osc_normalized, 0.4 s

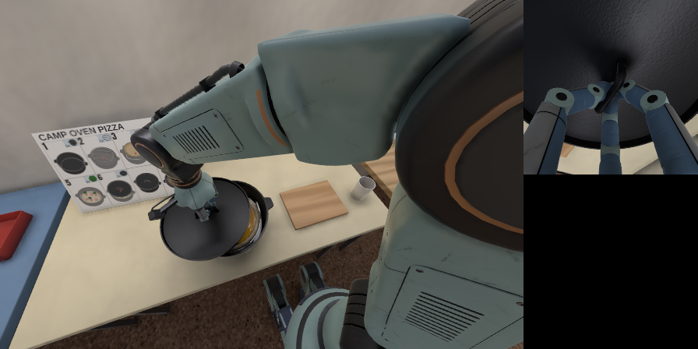R 309 270 175, 1 0 -100, 100 3 1, 0, tips 0 -7 145, 4 2 146, -5 2 145. Base. Camera 54 188 619, 58 -18 -79, -30 -95 0

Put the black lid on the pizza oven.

[-0.015, -0.301, 0.006, -0.003, 0.000, 0.015, 0.39, 0.000, 0.000, 0.000, 0.000, 0.000, 0.000, 0.000, 0.000, 0.000, 0.000, 0.000, 0.000]
